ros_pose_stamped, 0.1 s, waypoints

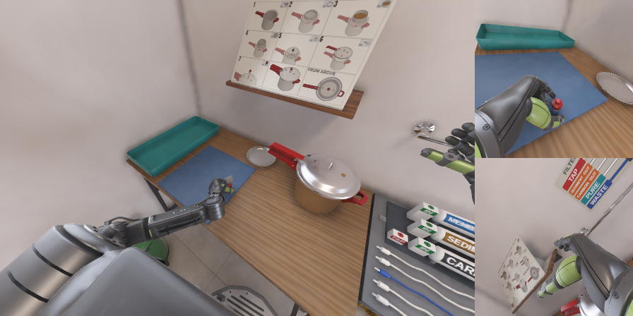R 457 -204 474, 59 79 16, 79 -61 10, 96, tips 15 -12 123, 21 106 124, 4 106 125, -13 107 122, -28 104 102. L 482 269 36, 69 -25 -69, -34 -94 0, 26, tips 15 -18 124, 15 -75 125, 6 -43 74, -10 -40 66, -22 -39 60. Base. Head 26 44. Camera 96 36 645, 65 32 -69, 44 -90 0
right_pose: {position: {x: 0.4572, y: -0.2043, z: 0.4739}, orientation: {x: -0.565, y: -0.321, z: -0.695, w: 0.307}}
right_gripper: {position: 0.0960}
right_thumb: {thumb_x: 0.0149, thumb_y: -0.0120, thumb_z: 0.1231}
right_index: {index_x: 0.0211, index_y: 0.1056, index_z: 0.1242}
right_middle: {middle_x: 0.0039, middle_y: 0.1063, middle_z: 0.1253}
right_ring: {ring_x: -0.0125, ring_y: 0.1067, ring_z: 0.1216}
right_little: {little_x: -0.0281, little_y: 0.1044, little_z: 0.1022}
left_pose: {position: {x: 0.4824, y: 0.2691, z: 0.0355}, orientation: {x: 0.904, y: -0.159, z: 0.391, w: 0.067}}
left_gripper: {position: 0.0259}
left_thumb: {thumb_x: 0.0152, thumb_y: -0.0182, thumb_z: 0.1244}
left_index: {index_x: 0.0153, index_y: -0.0748, index_z: 0.1253}
left_middle: {middle_x: 0.0062, middle_y: -0.0435, middle_z: 0.0745}
left_ring: {ring_x: -0.0099, ring_y: -0.0399, ring_z: 0.0664}
left_little: {little_x: -0.0216, little_y: -0.0391, little_z: 0.0599}
base: {forward: 0.0000, left: 0.0000, turn_left: 0.000}
head: {pan: 0.451, tilt: 0.762}

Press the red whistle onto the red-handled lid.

right_pose: {position: {x: 0.4568, y: -0.2043, z: 0.4740}, orientation: {x: -0.565, y: -0.321, z: -0.696, w: 0.307}}
left_pose: {position: {x: 0.4832, y: 0.2691, z: 0.0334}, orientation: {x: 0.904, y: -0.160, z: 0.390, w: 0.068}}
left_gripper: {position: 0.0214}
left_thumb: {thumb_x: 0.0152, thumb_y: -0.0222, thumb_z: 0.1244}
left_index: {index_x: 0.0153, index_y: -0.0708, index_z: 0.1252}
left_middle: {middle_x: 0.0061, middle_y: -0.0433, middle_z: 0.0736}
left_ring: {ring_x: -0.0100, ring_y: -0.0401, ring_z: 0.0662}
left_little: {little_x: -0.0214, little_y: -0.0391, little_z: 0.0601}
base: {forward: 0.0006, left: 0.0007, turn_left: 0.000}
head: {pan: 0.457, tilt: 0.760}
